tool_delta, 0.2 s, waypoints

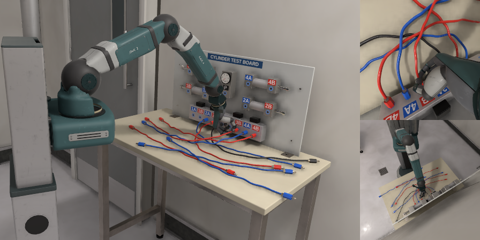R 264 502 1412, 82 57 2, -53 73 43, 0, tips 18 35 106, 19 51 108, 7 43 68. Base. Camera 1396, 2 31 95, 100 -5 0

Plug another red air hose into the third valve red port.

R491500506500500500500t503525483i505478481m500500498
